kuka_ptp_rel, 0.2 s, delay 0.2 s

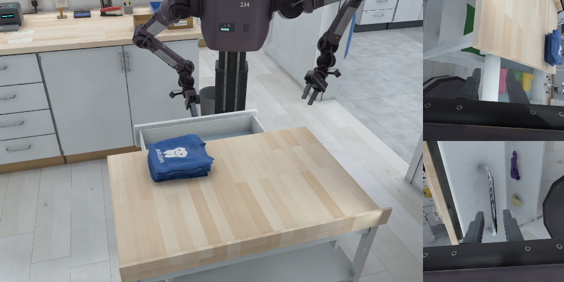R joints -34 45 -83 89 74 13 -55, 77 -173 724, 82 27 -50, -48 -16 -87, 30. L joints 20 110 -123 128 47 22 -73, 172 337 886, 67 -43 -61, 22 -67 71, 40. Torso joints 763. Base. Camera 1731 -52 1713, -82 -2 -56, -3 100 2

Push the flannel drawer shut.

R: PTP_REL {A1 0.27, A2 -0.44, A3 1.27, A4 -0.12, A5 -1.54, A6 -0.20, A7 -0.31}
R: GRIP(26.0)
